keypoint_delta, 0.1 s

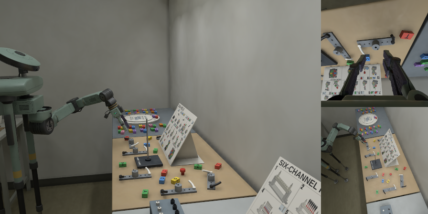R -243 504 1821, 46 89 2, -4 0 100, 46. Base. Camera 1478, 0 20 98, 100 2 0

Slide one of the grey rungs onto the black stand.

R517531505513492500515492500
